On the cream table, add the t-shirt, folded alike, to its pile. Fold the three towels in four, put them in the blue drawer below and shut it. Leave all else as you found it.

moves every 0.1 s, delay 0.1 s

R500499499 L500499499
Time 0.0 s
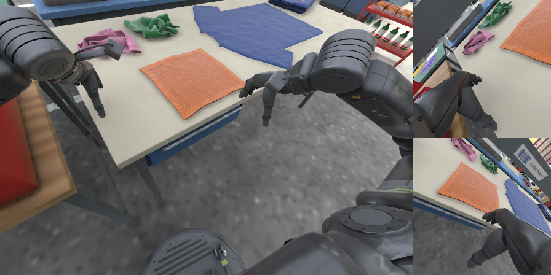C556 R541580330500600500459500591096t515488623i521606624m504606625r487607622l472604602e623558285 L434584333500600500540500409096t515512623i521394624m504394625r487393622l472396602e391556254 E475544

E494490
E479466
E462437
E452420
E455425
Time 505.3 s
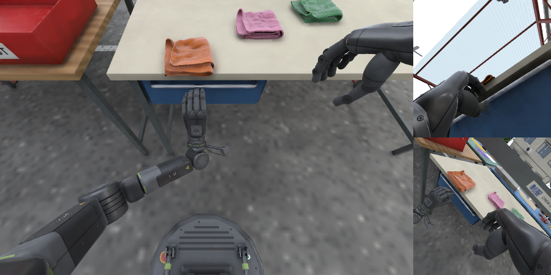C562 R557555305497600508466492594043t515518624i521576625m504576626r487576622l472578609e631540245 L495603345501479598500598521017t515467623i521436625m504435625r487435622l472432609e432615262 E500545

L500498510t500504501
L500498510501500500500
L500499510
L500499510501500500500m500500499
L500499508
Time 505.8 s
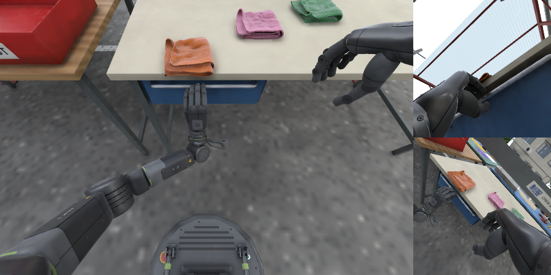C562 R557555305497600508466492594043t515518624i521576625m504576626r487576622l472578609e631540245 L495603351501476597500597524021t515471624i521435626m504435626r487435622l472432609e436613265 E500545

L499499505
L499498503
hold
hold
hold
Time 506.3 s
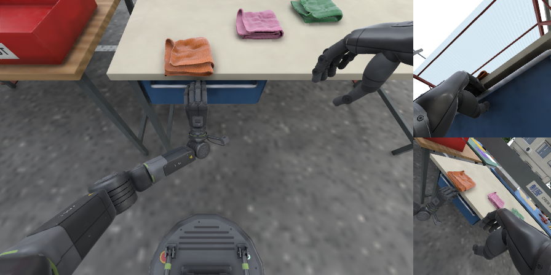C562 R557555305497600508466492594043t515518624i521576625m504576626r487576622l472578609e631540245 L495603353501476597500597524021t515471624i521435626m504435626r487435622l472432609e437612266 E500545

Lm500500501
hold
hold
Lm500501500
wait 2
Lt500495500i500507500m500506500r500505500l500506500
L500498499
Lt500495500i500507499m500501499r500503500l501506500
Lt500496500i500500499m500499499r500499500l501506500
Lt500496500l500506500
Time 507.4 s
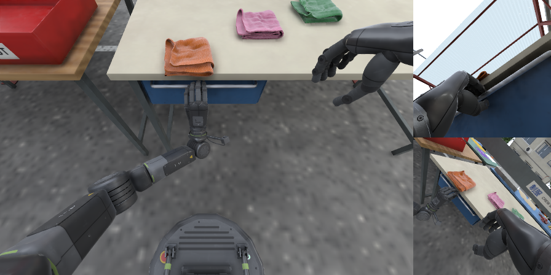C562 R557555305497600508466492594043t515518624i521576625m504576626r487576622l472578609e631540245 L495602353501476597500597524012t515465624i521439626m504438625r487437622l473440609e437612267 E500545

Lt500496500l500506500
Lt500496500l500505500
Lt500496500l500501499
Lt500496500
Lt501492497i500505498m500502499r500502499l501498499
Lt503477489i499514495m500507497r501504499
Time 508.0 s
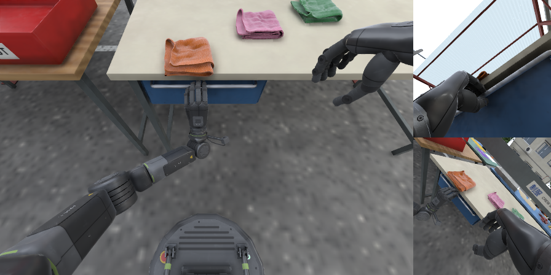C562 R557555305497600508466492594043t515518624i521576625m504576626r487576622l472578609e631540245 L495603353501476597500597524008t515461625i521438626m504437625r487436622l472443609e437612267 E500545

Lt505464479i499523491m500512495r501506498l501500500
Lt506461475i499525489m501513494r501507498l500502500
L499498498m501512495
L499498498t505462476
L499497498
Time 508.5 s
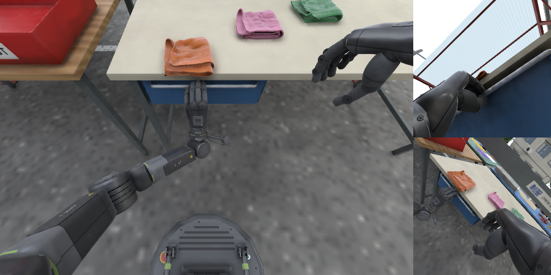C562 R557555305497600508466492594043t515518624i521576625m504576626r487576622l472578609e631540244 L495603353500476597499597524002t515457623i518440625m504440624r488438621l472442609e437612267 E500545

hold
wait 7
L498497496
L498497495
L498497494
L498498492
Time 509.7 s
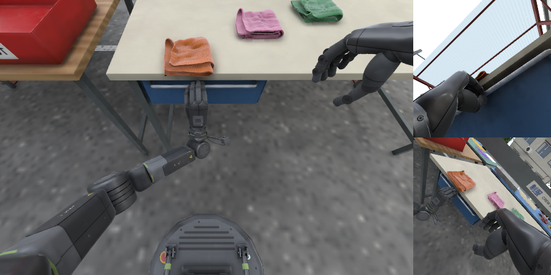C563 R557555304497600508466492594043t515518624i521576625m504576626r487576622l472578609e631540244 L495602353501477597499597523002t515458623i517441625m504440624r488438621l472443609e436612266 E500545

L499498490
L499498489
L498498490
L498498493
hold
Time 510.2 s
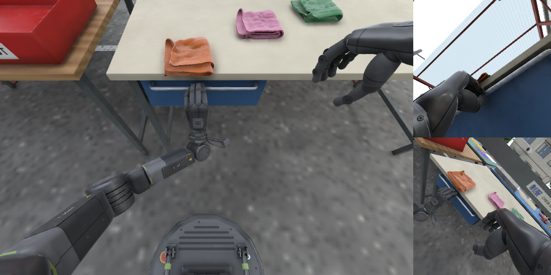C562 R557555304497600508466491594043t515518624i521576625m504576626r487576622l472578609e631540244 L495602350501477597499597523002t515458623i517441624m504440624r488439621l472443609e435613265 E500545

hold
hold
L498498494
L498498491t505462476i503523489m500510496r500505498
L498498486
L498498484
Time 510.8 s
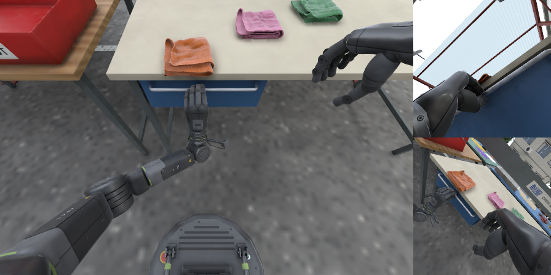C563 R557555304497600508466492594043t515518624i521576625m504576626r487576622l472578609e631540244 L495602348501477597499597523002t515458623i518441625m504440625r487439621l472443609e434613264 E500545

L498498483
L498498483
L498498482
L498498483
L498498485
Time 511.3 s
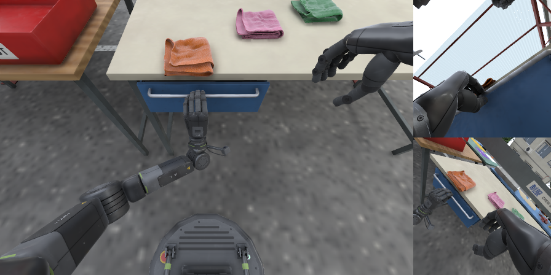C562 R557555304497600508466492594043t515518624i521576625m504576626r487576622l472578609e631540244 L495602341501477597499597523002t515458623i518441625m503440625r487439621l472443609e430615260 E500545

L498498489
L498498493t504463477i501522490r500504499l500502499
hold
L499498496i499520492
L500499496i493512495m501508496r500504499l499503499
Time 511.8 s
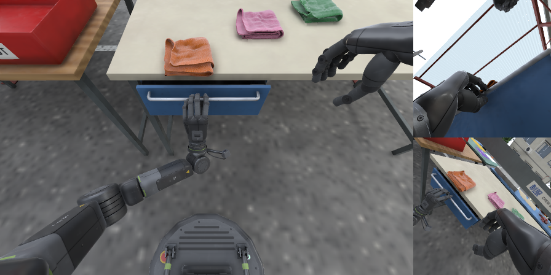C562 R557555305497600508466492594043t515518624i521576625m504576626r487576622l472578609e631540244 L495602339500476597499597524000t516457623i528443625m504442624r487439621l473442609e430616259 E500545

hold
Li495516493r501505498l501505499
L499498494t504465478i496519492
L499498490
L499498483i499520491m500509496
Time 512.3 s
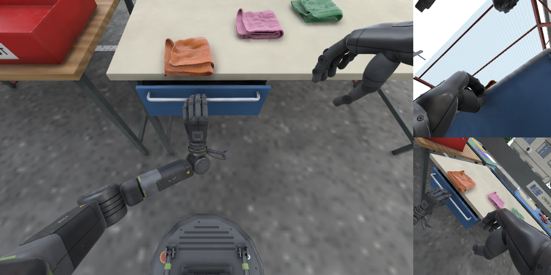C563 R557555304497600508466492594043t515518624i521576625m504576626r487576622l472578609e631540244 L495602338500477597499597523000t514456623i520442625m504441624r487439621l472442609e429616258 E500545

L499498477
L499498473
L500499472i494515493m501508496l501504499
L500499471
L500499471
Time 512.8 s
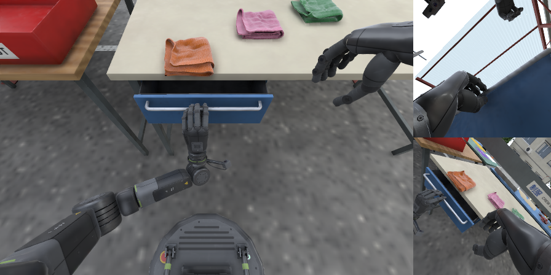C562 R557555304497600508466492594043t515518624i521576625m504576626r487576622l472578609e631540244 L495602328500477597499597523000t516457623i524442625m504442624r487439621l473442609e426618254 E500545

L499498472t504465479i498519492l502505498e493502490
L499498473e493502491
L499498472
L500499472i496517492
L500499471
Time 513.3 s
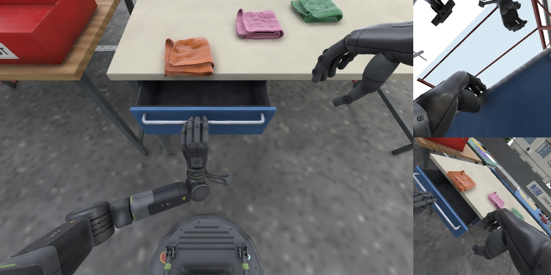C562 R557555305497600508466492594043t515518624i521576625m504576626r487576622l472578609e631540244 L495602315500477597499597523000t516456623i525442625m504441624r487439621l473442609e423620248 E500545

L500499472
L500499474
L499499480
L499499486
Lt504466479i496518492l503505498
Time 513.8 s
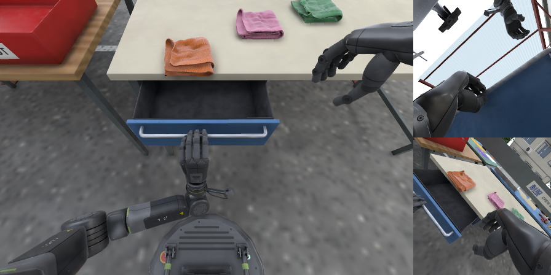C562 R557555305497600508466492594043t515518624i521576625m504576626r487576622l472578609e631541245 L495602305500476597499597524000t515456623i524442625m504441624r487439621l473442609e420621242 E500545

hold
hold
L499498491i500520491l503503499
L499498486
L499498479
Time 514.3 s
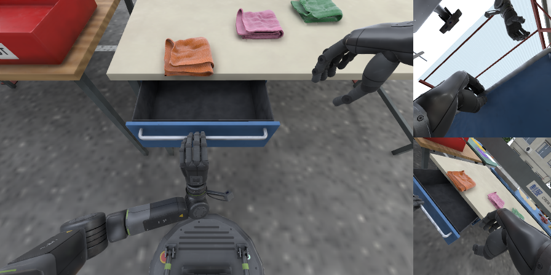C562 R557555305497600508466492594043t515518624i521576625m504576626r487576622l472578609e631540245 L495602302500477597499597523000t515456623i522442625m504441624r487439621l474442608e420621241 E500545

L500498475
L500499476t504466480i497519491l501502499
L500499482
L499498489
Lt505467480i501521490
